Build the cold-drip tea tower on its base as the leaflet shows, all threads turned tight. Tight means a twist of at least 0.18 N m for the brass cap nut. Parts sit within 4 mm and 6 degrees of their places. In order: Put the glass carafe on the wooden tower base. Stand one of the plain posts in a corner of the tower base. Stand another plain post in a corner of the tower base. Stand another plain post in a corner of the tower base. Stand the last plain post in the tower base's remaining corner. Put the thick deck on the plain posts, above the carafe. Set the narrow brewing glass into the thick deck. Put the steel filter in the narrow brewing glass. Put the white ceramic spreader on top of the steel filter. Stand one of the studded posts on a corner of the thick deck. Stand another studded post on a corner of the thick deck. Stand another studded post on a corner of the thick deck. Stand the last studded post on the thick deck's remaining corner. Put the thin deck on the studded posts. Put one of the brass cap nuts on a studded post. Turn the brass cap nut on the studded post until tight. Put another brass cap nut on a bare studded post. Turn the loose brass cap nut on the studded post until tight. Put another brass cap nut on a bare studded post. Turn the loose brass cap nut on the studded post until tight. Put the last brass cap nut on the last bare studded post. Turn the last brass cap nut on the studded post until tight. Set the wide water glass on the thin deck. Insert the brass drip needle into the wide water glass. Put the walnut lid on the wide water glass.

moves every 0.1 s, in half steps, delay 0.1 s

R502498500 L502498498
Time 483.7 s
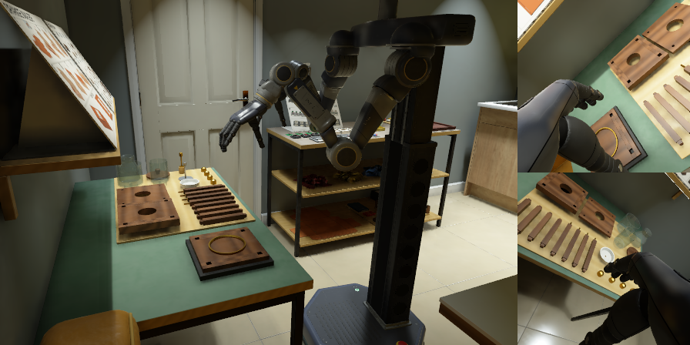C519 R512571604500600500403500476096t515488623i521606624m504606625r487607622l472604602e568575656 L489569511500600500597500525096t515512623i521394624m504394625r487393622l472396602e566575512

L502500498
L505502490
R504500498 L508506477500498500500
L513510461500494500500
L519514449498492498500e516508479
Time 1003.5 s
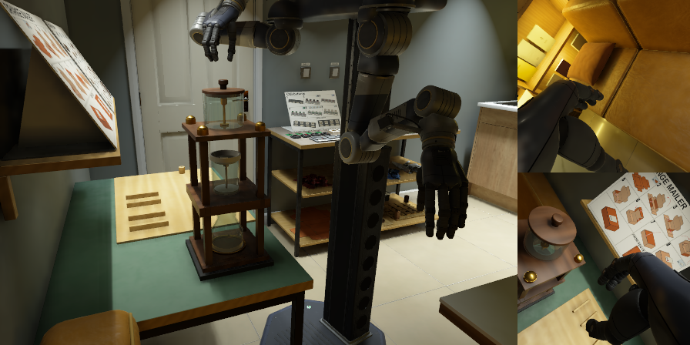C519 R474505517498600499438498422049t515515624i523579625m506579625r490540566l479539560e452483600 L584579408500600500521500598096t515512623i521394624m504394625r487393622l472396602e573566496

hold
hold
hold
hold
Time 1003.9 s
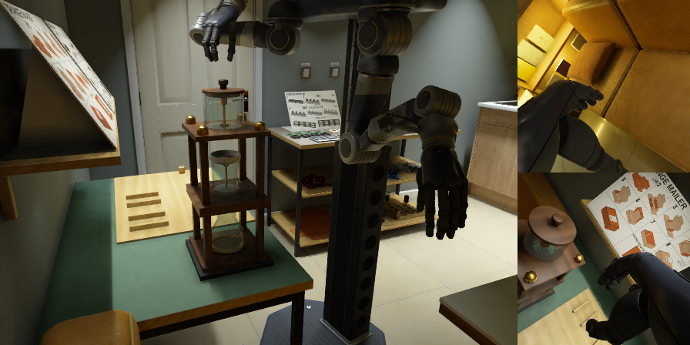C519 R474505517498600499438498422049t515515624i523579625m506579625r490540566l479539560e452483600 L584579408500600500521500598096t515512623i521394624m504394625r487393622l472396602e573566496

done
